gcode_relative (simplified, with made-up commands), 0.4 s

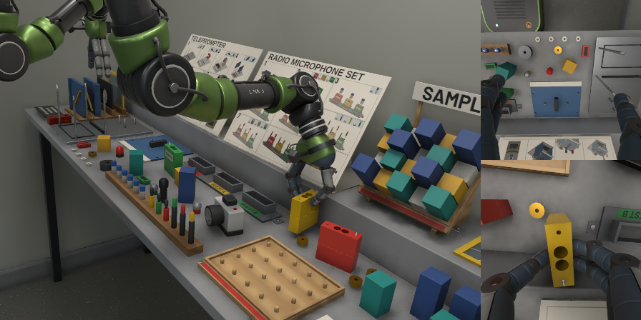R 561 -269 90, -1 3 -100, -18 98 3, 20, tips 0 -19 145, 12 19 146, -12 18 146. L 330 401 272, 0 0 -100, 11 99 0, 126, tips 0 75 145, 12 -74 147, -12 -74 147. Base. Camera -111 -848 501, 59 73 -36, 79 -60 8

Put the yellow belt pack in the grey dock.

T1 G91 G1 X-2.7 Y39.0 Z66.5 A0.1 B0.0 C11.3 S5.6
